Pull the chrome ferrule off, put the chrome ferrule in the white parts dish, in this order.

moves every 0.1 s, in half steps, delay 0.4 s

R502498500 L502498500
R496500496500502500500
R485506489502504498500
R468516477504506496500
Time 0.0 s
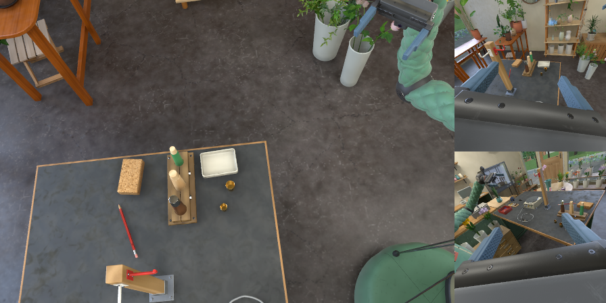C566 R571675391437518425425509565110e640786434 L503672226463523590589534529110e591721090

R449524467505510493500
R432530456505514491500
R421536449507516489500
R417538448507518489500e489478513
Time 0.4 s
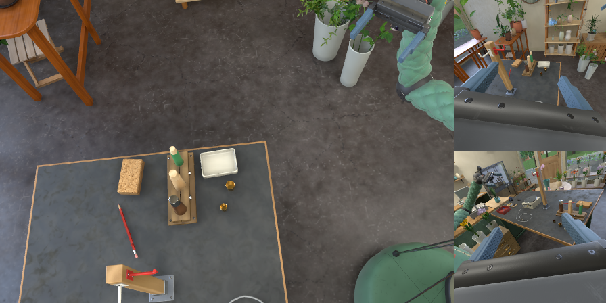C566 R569676390435519426426509567110e640786434 L503673226463523590589534529110e591721090

R416538446507518491496e479474512
R416538444507518491500e473468515
R414538444507520489488e463462516
R416536446507518489500e449464509
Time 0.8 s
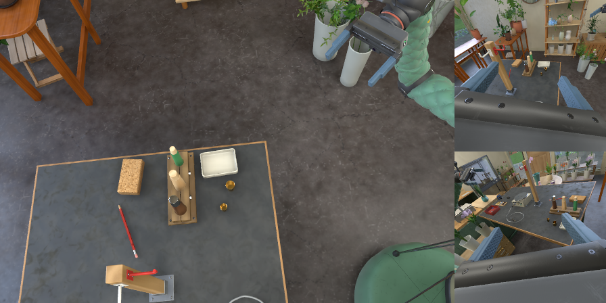C566 R552684380430527434434511574110e641783437 L503673226463523590590534529110e591721090

R416536446507518489491e436470498
R416536446507518489500e422478485
R416536446507518489491e413486474 L504496500
R414538444507518489500e406492463
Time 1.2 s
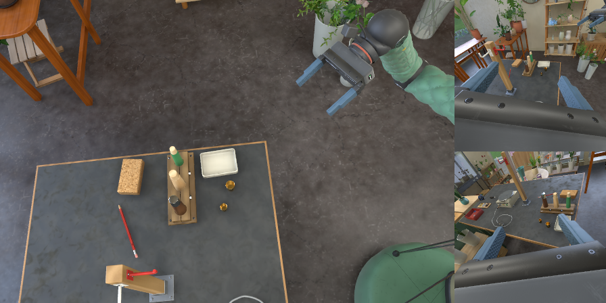C566 R533693367424537446446511583098e635776440 L503673226463523590590534529110e591721090

R416536446507518491491e405498453
R416538446507518491500e406500445
R417538448507518489492e408500440
R417538448507518489500e409500434
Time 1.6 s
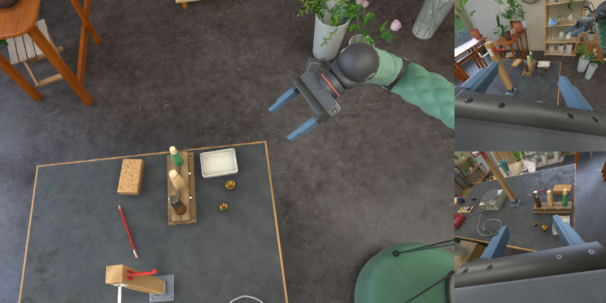C566 R514702355422546458458511590080e619770438 L503673226463523590590534529110e591721090

R415540448507518489491e413502432
R415540450507518489500e419500429
R415542452509520489500
R417542456507518489500
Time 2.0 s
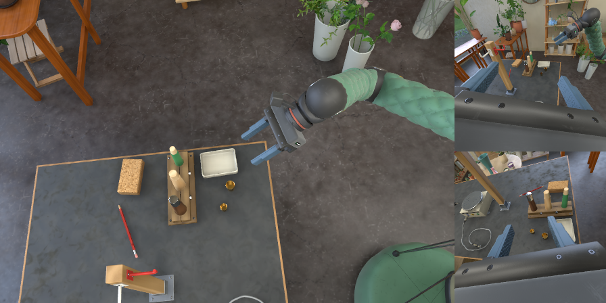C566 R494711344421554471471508595063e600769428 L503673226463523590590534529110e591721090

R418546458507518489500
R422546465507516491500
R431542474505514493497
R448536485504510496497
